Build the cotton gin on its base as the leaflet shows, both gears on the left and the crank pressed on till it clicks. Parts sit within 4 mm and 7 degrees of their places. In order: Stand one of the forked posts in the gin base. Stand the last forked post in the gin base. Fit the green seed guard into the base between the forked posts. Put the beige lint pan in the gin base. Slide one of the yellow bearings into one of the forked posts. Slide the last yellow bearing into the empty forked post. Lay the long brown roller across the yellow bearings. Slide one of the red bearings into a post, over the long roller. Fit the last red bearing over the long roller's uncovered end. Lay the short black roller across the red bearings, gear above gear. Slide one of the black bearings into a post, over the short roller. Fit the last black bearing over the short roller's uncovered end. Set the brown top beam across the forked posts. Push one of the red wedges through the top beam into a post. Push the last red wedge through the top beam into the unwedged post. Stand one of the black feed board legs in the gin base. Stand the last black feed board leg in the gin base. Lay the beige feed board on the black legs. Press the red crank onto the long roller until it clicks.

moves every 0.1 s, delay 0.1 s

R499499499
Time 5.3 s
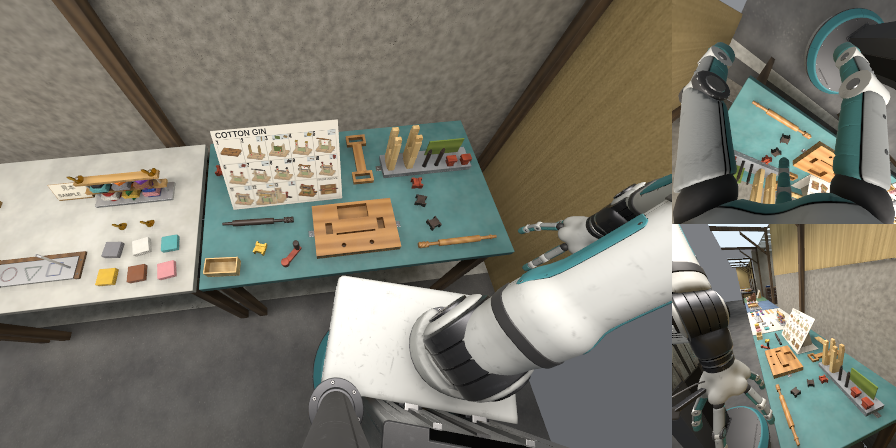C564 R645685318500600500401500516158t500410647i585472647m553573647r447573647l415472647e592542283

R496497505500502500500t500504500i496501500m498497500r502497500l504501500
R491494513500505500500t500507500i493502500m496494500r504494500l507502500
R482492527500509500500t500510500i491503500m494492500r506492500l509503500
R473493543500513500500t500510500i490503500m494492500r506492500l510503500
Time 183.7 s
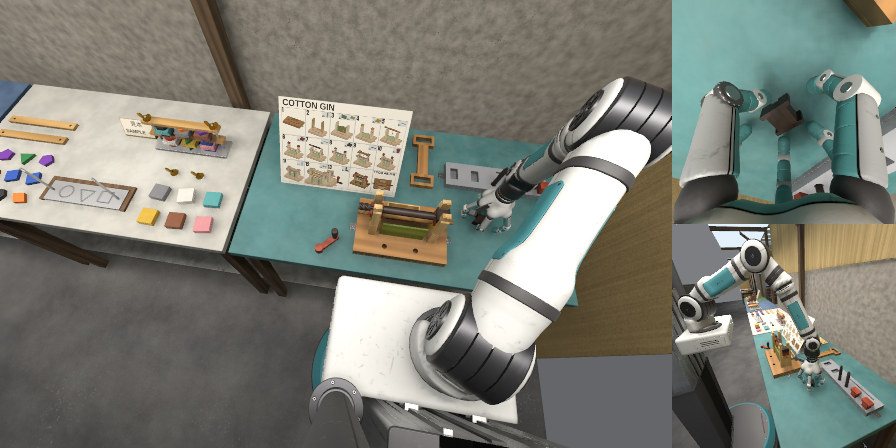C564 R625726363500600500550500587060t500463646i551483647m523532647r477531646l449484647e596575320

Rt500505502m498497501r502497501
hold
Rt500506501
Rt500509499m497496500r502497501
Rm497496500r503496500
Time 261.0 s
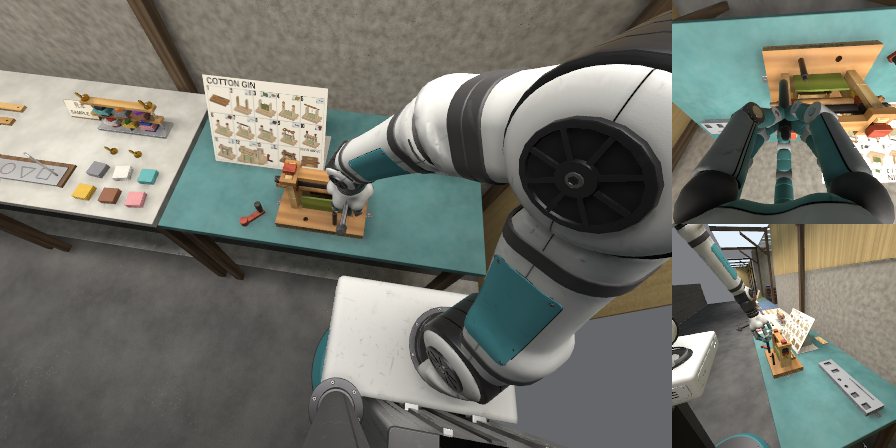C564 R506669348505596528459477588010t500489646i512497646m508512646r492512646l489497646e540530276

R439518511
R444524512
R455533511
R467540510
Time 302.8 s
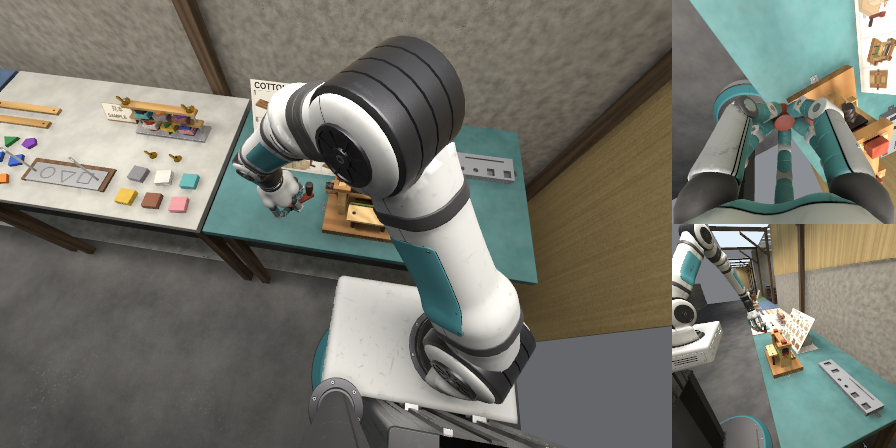C564 R468682353512598516599488497021t500482646i518495646m511516646r490515647l483494647e514544293

R535458486500506513500
R534468487500505513500
R530478488500505512500
R521490491499504508500t500529480i461511466m480470475r520462465l539515466
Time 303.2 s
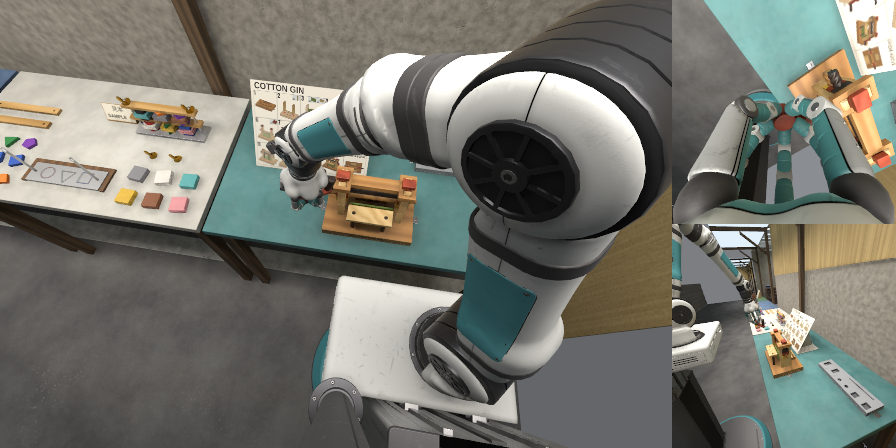C564 R483661347492598517599510488021t500482646i517492646m511516646r490515647l483494647e535531277

R513499495499502504500t500524485i467509474m484476482r516467473l533513475
R506501498500501502500t500523486i468509476m485477484r515467475l532513476
R503500499r515467474
hold
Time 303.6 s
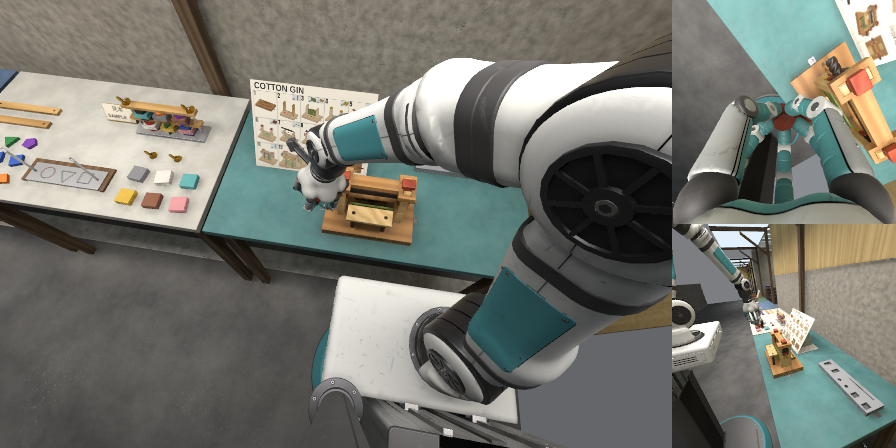C564 R489659345484597517597519484021t500482646i517492646m511516646r489515647l482494647e541529272

hold
Ri467509475m485476483r519470475l532512476
B505501500
B514503500
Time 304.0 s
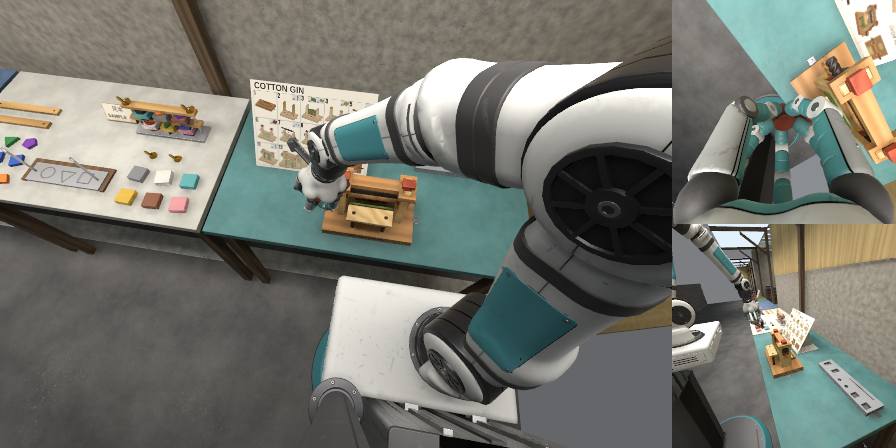C564 R489659345484597517597519484022t500482646i517492646m511516647r486513647l482494647e541529272

B525505500
Ri467510475r520471474l532511476 B534506499
B540507499
B545508499
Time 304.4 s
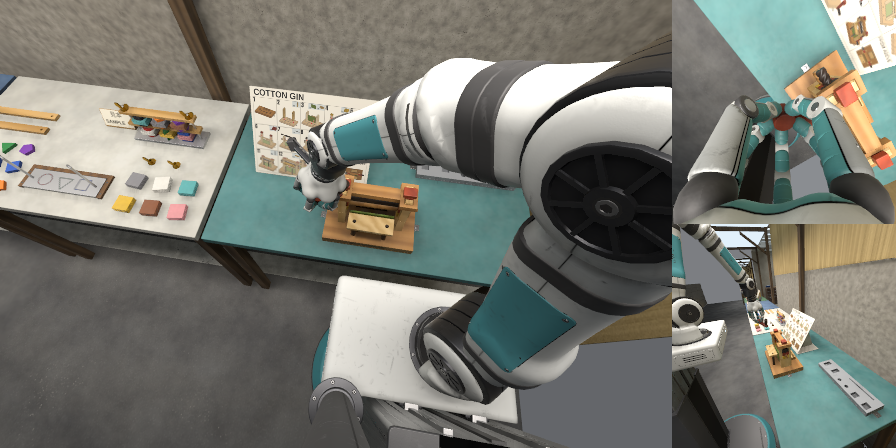C564 R489659345484597517597519484022t500482646i517492646m511516647r487513647l482494647e541529273

B548509499
B549510499
B548509499
Rr521472474l532511477 B545508500
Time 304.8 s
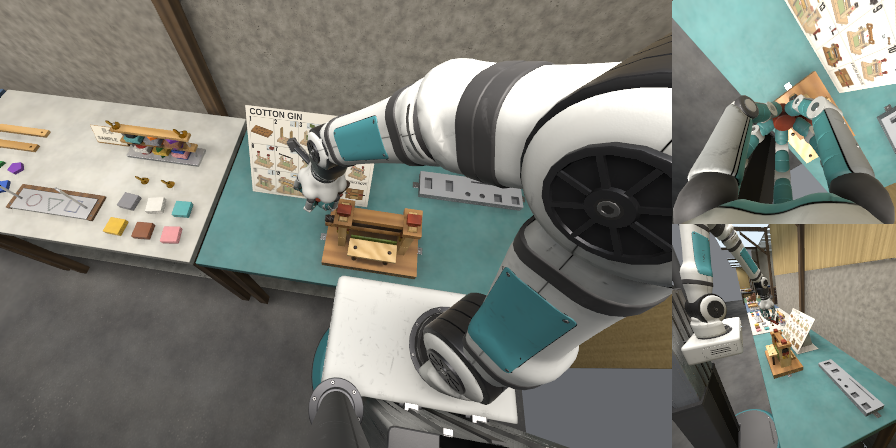C564 R489659345484597517597519484022t500482646i517493646m511516647r487513647l482494647e541529272

B540507500
B533506499
B524505499
B514503500
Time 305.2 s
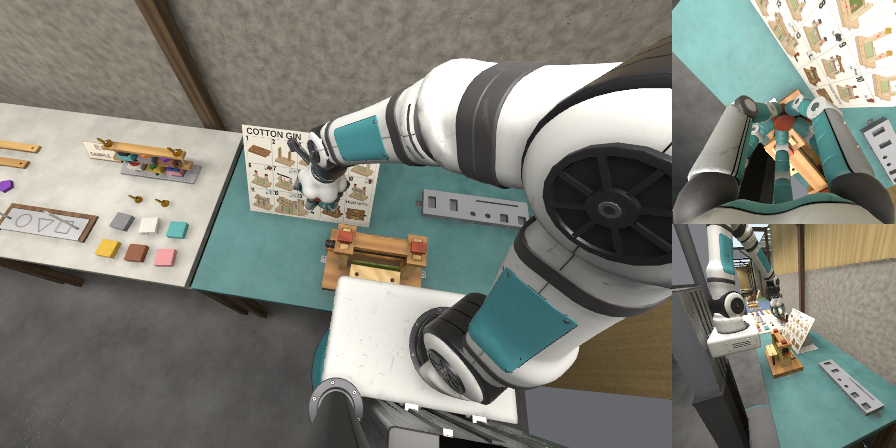C564 R489659344484597517597519484022t500482646i517493646m511516647r487513647l482494647e541529271

hold
Rt499523486i467511474r522472474l532510477
hold
hold
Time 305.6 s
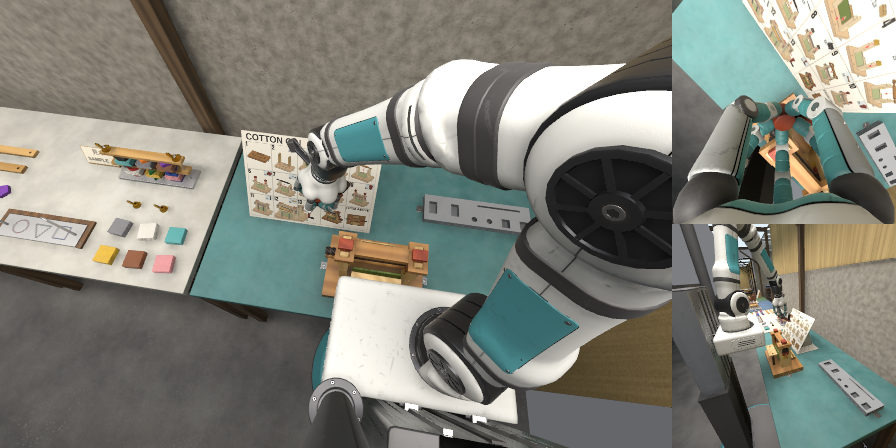C564 R489659344484597517597519484022t500482646i517493646m511516647r487513647l482494647e541529271

hold
Rt499523486r523472473
hold
hold
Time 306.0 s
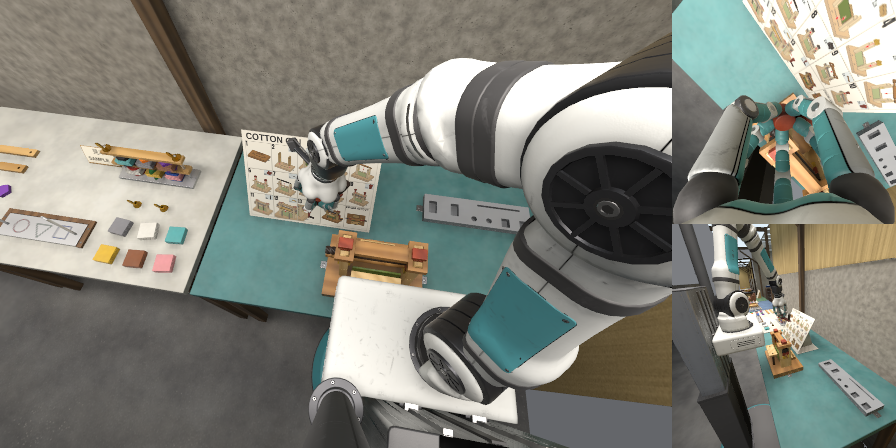C564 R489659345484597517597519484021t500482646i517493646m511516647r487513647l483494647e541529272

R505491503
R511483510500501500500
R524478522500503501500t499522486r524473473l532509477
R536478533499504501500
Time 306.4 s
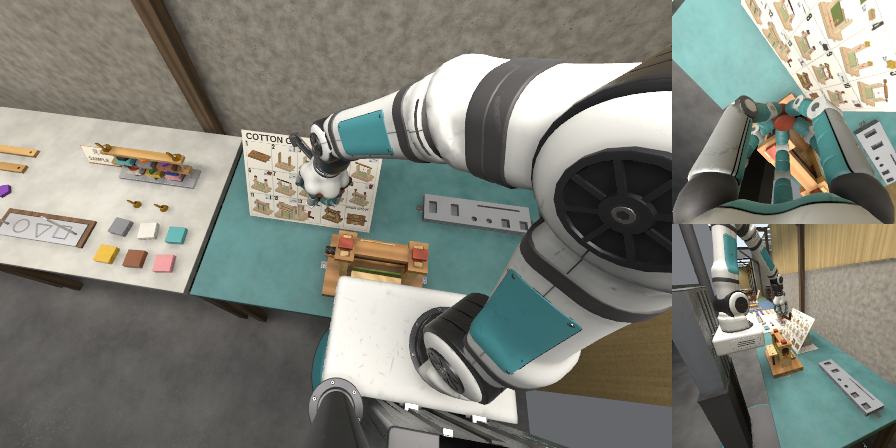C564 R491656347484597517597519483021t500482646i517493646m511516647r487513647l483494647e543528270

R543481539499504501500
R545485540499505501500t499524485i465512471m484475482r525472471l534510475
R547488538499505502500t499527483i462513467m481472478r527469466l537511471
R550490536500505502500t499529480i460514462m479469473r529467461l540512466
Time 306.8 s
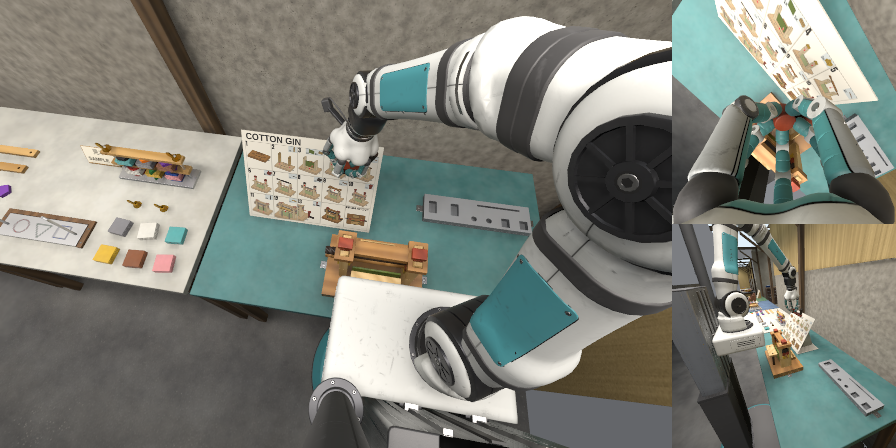C564 R508647363483597517595521477021t500482646i517493646m511516647r487514647l483494647e546529273

R553492533500506503500t499529480
R555494529499507505500t499530479i458514460m478467471r529466459l540511465
R558497521498508508500t499528481i460513463m479469474r528467462l538511468
R560499511498509511500t499522486i466512472m484475482r525472471l532508477
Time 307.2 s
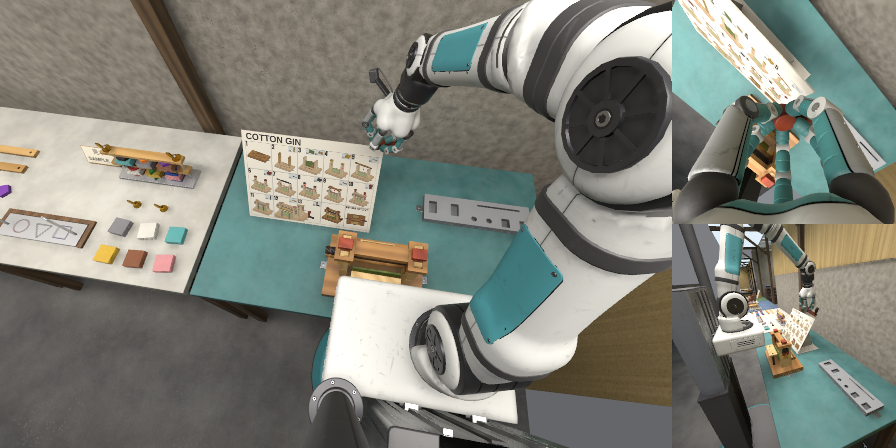C564 R531644378478596517591526468021t500483646i517493646m511517647r488514647l483494646e550530281

R560504495498509515500t499521487i466511473m485476483r525473472l531508478
R557509479497509519500t499521487
R547513465497508521500t499522487
R537517454497506522500t499523486i465512471m483475482r526472470l533508476
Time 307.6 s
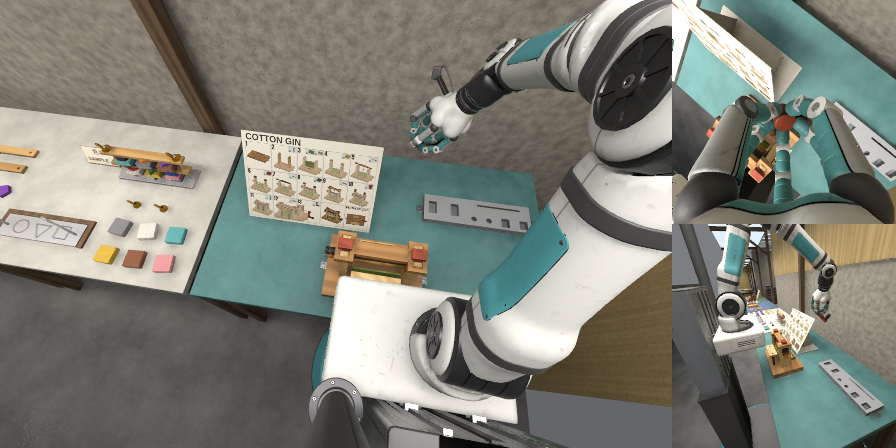C564 R556646377458589517577545455021t500482646i517493647m511517647r488514647l483494647e560532285

R528520447496505522500t499524485i463513469m482473480r527471468l535509474
R521523444496504522500t499527481i461514463m479470475r529468463l538510469
R515525444496502521500t499530479i458515459m477467471r530466458l540511465
R511526444496501520500t499529479
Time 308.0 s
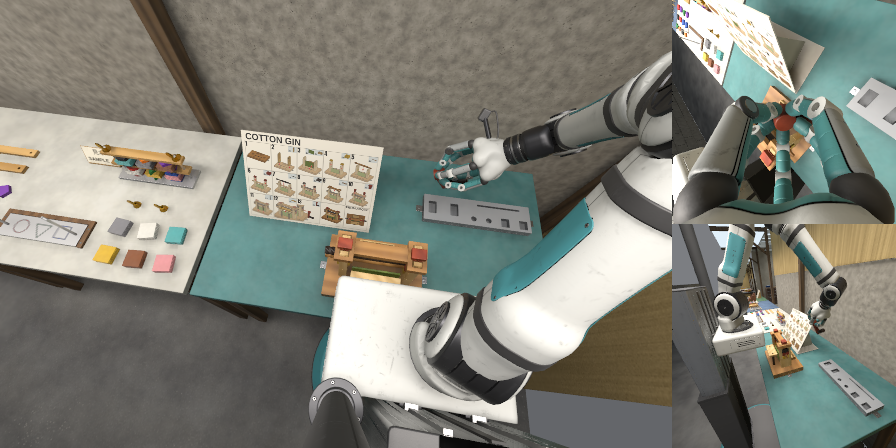C564 R569654355432571518554565446021t500483646i517493646m512517647r488514647l483494647e572535287

R508529444496501519500t499529479i459515460
R505533445497501519500t499529480r530466459
R503536448497500518500t499529480
R502540452497499516500t499529480
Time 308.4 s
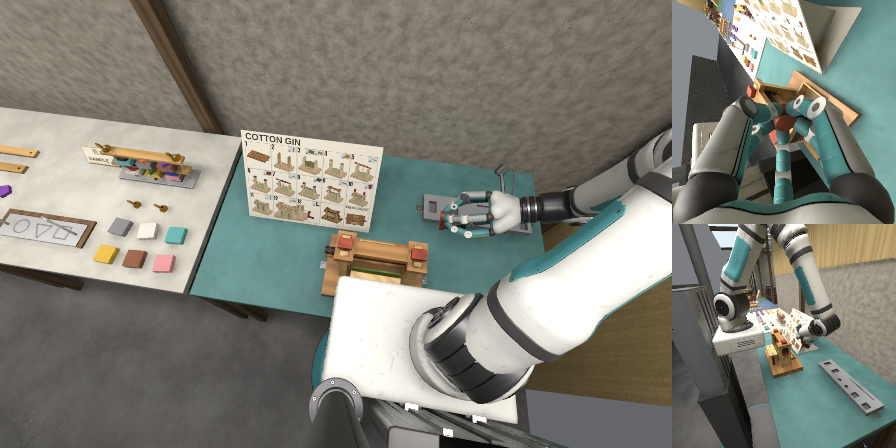C564 R572665334416551517533575442021t500483646i517494646m511517647r488514647l484494646e592545291

R501546459497499513500t499529480
R500549467498499510500t499529480
R499548479498499506500t499529480r531467459
R499544489499499502500t499529480l540510466
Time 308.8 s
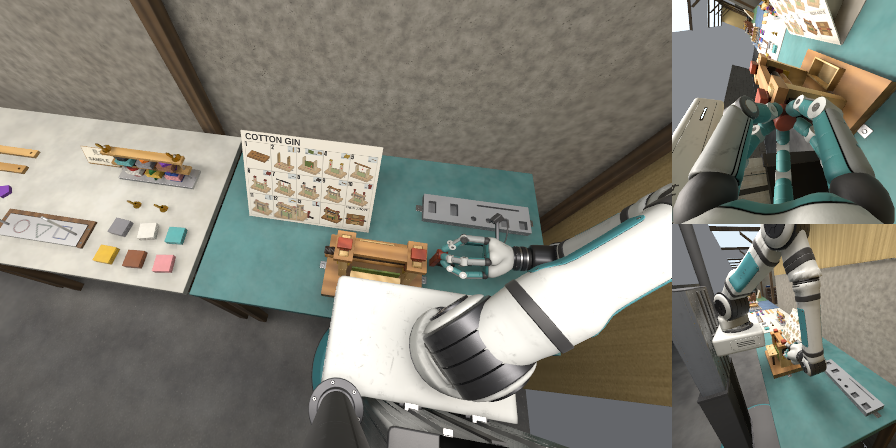C564 R572683315406530516514578440021t500483646i517494646m511517647r488514647l484494646e615568294

R499531495t499528480
R499518499t499528480r531466458
R499508500t499528480
R499503500t499524484i462514466m480471477r529470465l535508473
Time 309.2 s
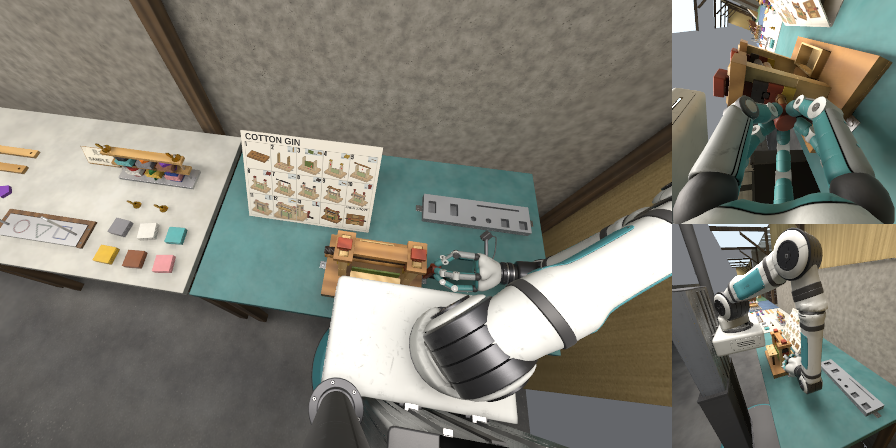C564 R572700310405526515511578439021t500483646i517494646m512517647r488514647l484495646e623583296

Rt499520488i467513473m484476483r527474472l530506479
R500500499t499520488r527474471
Rt499520488i466513472m483476483
Rt499520488
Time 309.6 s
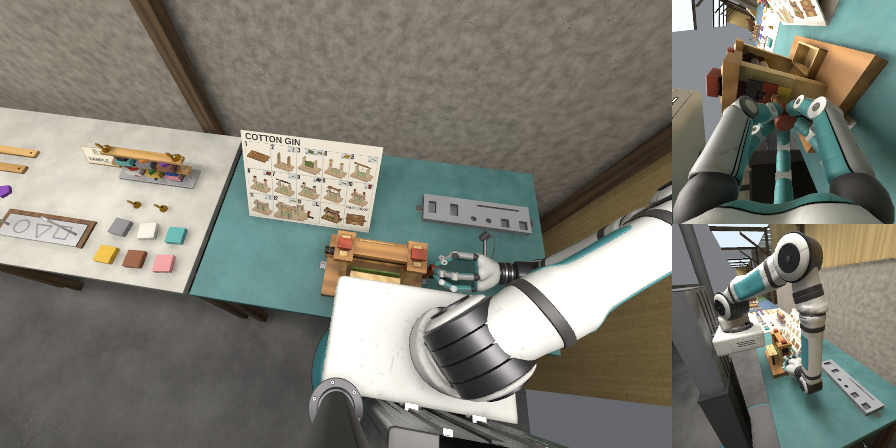C564 R572701311405526515512578439022t500483646i518494647m512517647r489515647l484495646e623584296

Rt499520488
Rt499520488
Rt499520488i465514471r527474471
hold
R498499499
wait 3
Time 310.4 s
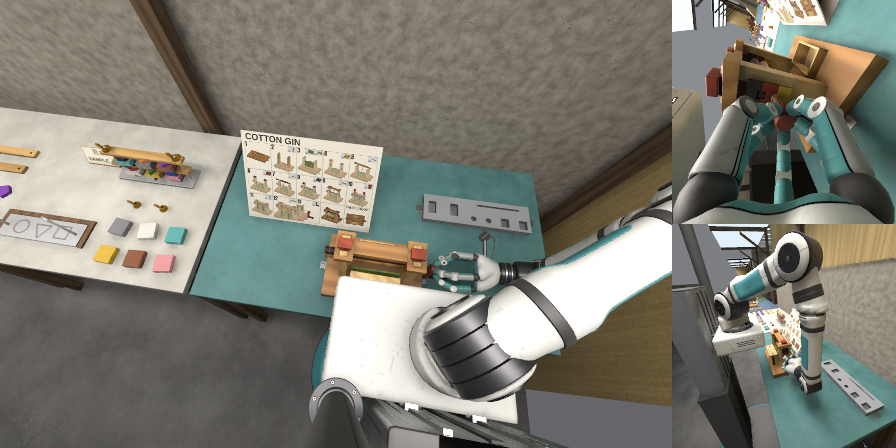C564 R572701311405526515512578439022t500483646i518494647m512517647r489515647l484495646e623583296

R496498500499500496500
R492496500498500491500t499520488r528474470l530506480
R491496500498500491500
R492496500499500493500
